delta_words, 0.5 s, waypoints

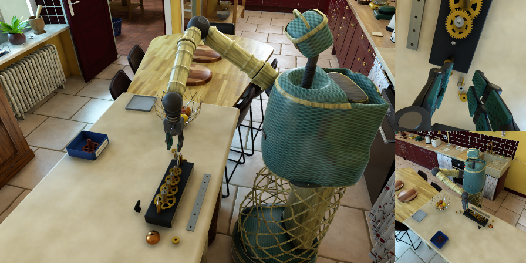R -106 875 1036, -1 100 -1, -97 0 26, 37. Base. Camera 1037, 0 61 79, 100 0 0

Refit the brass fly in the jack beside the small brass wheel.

R left 3 down 36 away 64 tipaway 0 B500500500
